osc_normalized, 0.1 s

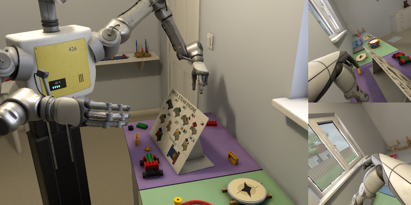R 635 -119 555, 22 94 -25, 97 -18 17, 104, tips 9 -10 133, 25 112 135, 7 113 135, -11 113 131. L 269 643 291, 7 -23 -97, -91 39 -16, 55, tips 11 -2 134, 16 -100 136, 6 -47 80, -11 -44 71. Base. Camera 1247 -518 879, -69 60 -40, 67 74 -4

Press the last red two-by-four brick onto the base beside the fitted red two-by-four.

[0.000, 0.000, 0.000, 0.000, 0.000, 0.000, -1.00, 0.000, 0.000, 0.000, 0.000, 0.000, 0.000, 0.000, 0.000, 0.000, 0.000, 0.000, 0.000, -0.017, 0.081, -0.050, 0.013, -0.002, 0.100, -0.08, 0.000, 0.000, 0.000, 0.000, 0.000, 0.000, 0.000, 0.000, 0.000, 0.000, 0.000, 0.000, 0.000, 0.000, 0.000]
